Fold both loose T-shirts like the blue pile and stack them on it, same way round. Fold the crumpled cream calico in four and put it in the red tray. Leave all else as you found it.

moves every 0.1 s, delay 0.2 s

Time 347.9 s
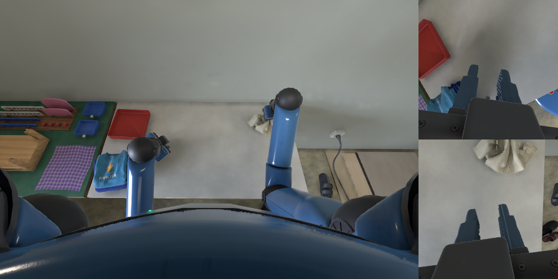C562 R568662363509593535599487509029e556649275 L451663329500587549566537434029e443652232

R518490511499512505500 L497490500498494497500
R512493508499509504500 L498493500499496498500
R506496504 L499496500500498499500
R501498501500501500500
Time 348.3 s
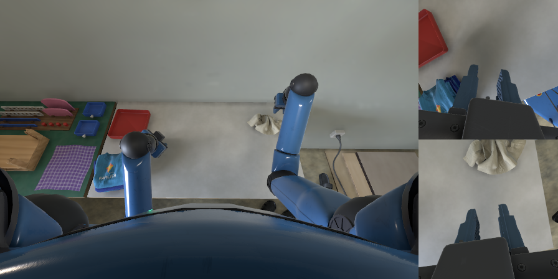C562 R578656369507595530599496488029e560644285 L449658329500588547574531441029e444653237

R500499499
hold
hold
L500500500
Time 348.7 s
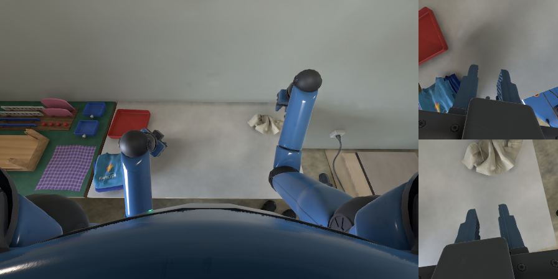C562 R579655370507595530599498484029e561643287 L449658329500588547575530442029e444653237

R499500500
hold
R499500500
hold
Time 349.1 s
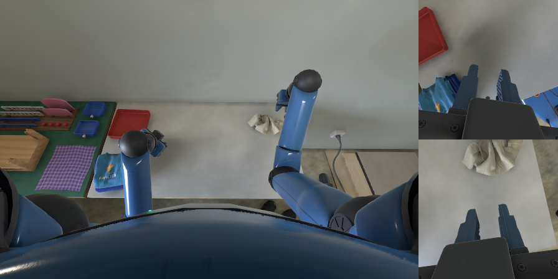C562 R579655370507595530599498484029e561643287 L449658329500588547575531442029e444653237

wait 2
R500501500 L500501500
R500505500e500505500 L500505500e500505500
R500510500e500511500 L500510499e500511500
R500515500e500517500 L500515499e500517500
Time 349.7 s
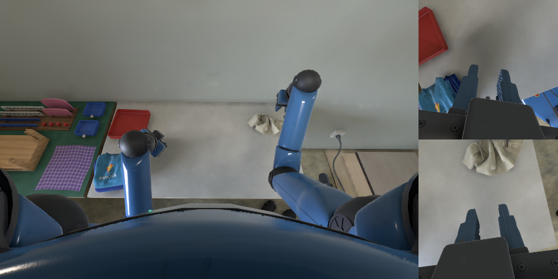C562 R579656370507595530599498484029e561643287 L449658329500588547575531442029e444653237

R500519500e500520500 L500520500e500520500
R500524500e500522498 L500524501e500521498
R500525500e500522497 L500525500e500520497
R500523500e500521498 L500524499e500520497
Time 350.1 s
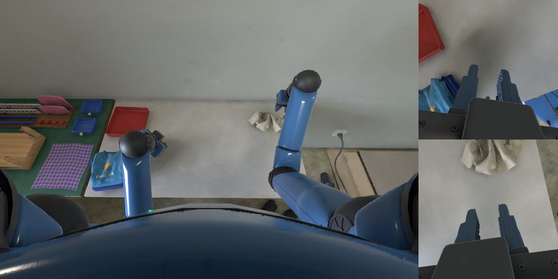C562 R579656370507595530599498484029e561642287 L449658329500588547575531442029e444652237

R500521499e500521499 L500522499e500520499
R500520499e500521499 L500520500e500520500
R500519500e500520500 L500518500e500520501
R500519500e500520500 L500519500e500520501
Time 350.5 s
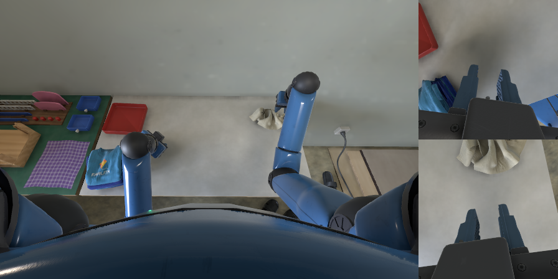C562 R579657370507595530599498484029e561643286 L449660329500588547575531442029e444652236

R500519500e500520501 L500519500e500520501
R500519500e500520500 L500520500e500520500
R500519500e500520500 L500520500e500520500
R500520500e500521500 L500520499e500520500
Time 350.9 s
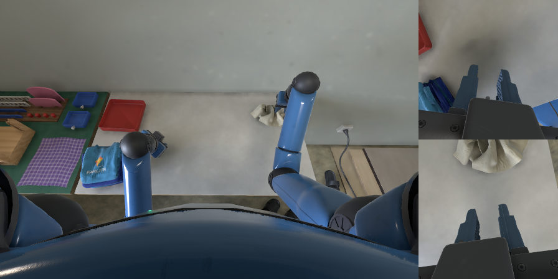C562 R579657370507595530599498484029e561643286 L449659329500588547575531442029e444652236

R500520500e500521500 L500519499e500521500
R500520500e500521500 L500520500e500521500
R500520500e500521500 L500521500e500521500
R500519500e500521500 L500520500e500521501
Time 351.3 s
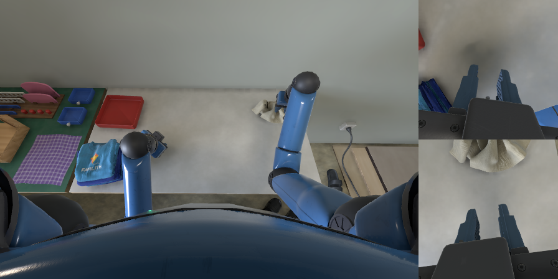C562 R579657370507595530599498484029e561643286 L449659329500588547575531442029e444652236

R500519500e500521500 L500519500e500521501
R500519500e500520500 L500519500e500520501
R500517499e500520501 L500517500e500520503
R500512499e501517502 L500511500e500518505
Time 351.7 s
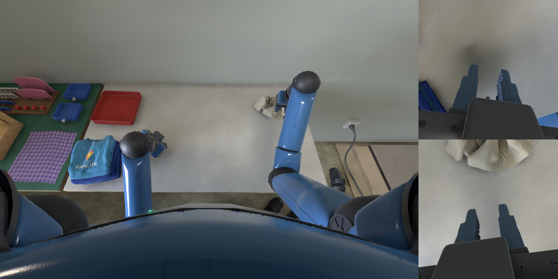C562 R579657370507595530599498484029e561643286 L449659329500588547575531442029e444652236

R500506500e501509502 L500506500e500511503
hold
hold
L500500499
